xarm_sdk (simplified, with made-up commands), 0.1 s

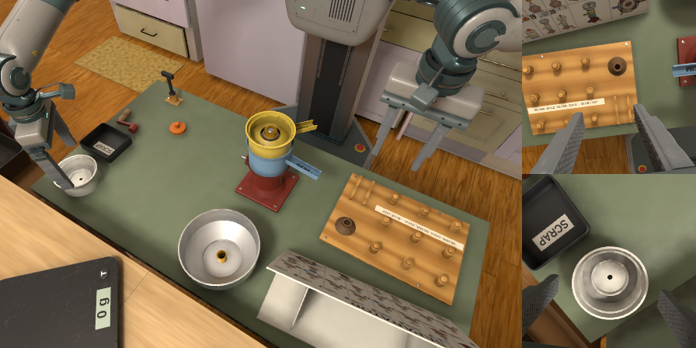R 779 -367 73, 0 0 -100, 70 71 0, 126. L 511 310 246, 0 0 -100, 1 -100 0, 63. Base. Camera 970 275 716, -51 -28 -82, -50 87 2
right.set_servo_cartesian([778.7, -367.5, 72.9, -179.9, 0.0, 135.5])
right.set_gripper_position(834)
left.set_servo_cartesian([511.2, 310.0, 246.5, -179.7, -0.1, 0.4])
left.set_gripper_position(416)
base.move(0.0, 0.0, 0.0)

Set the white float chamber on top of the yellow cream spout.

right.set_servo_cartesian([779.0, -367.3, 68.1, -179.9, 0.1, 135.5])
left.set_servo_cartesian([511.3, 310.0, 246.4, -179.7, -0.1, 0.4])
base.move(0.0, 0.1, 0.0)
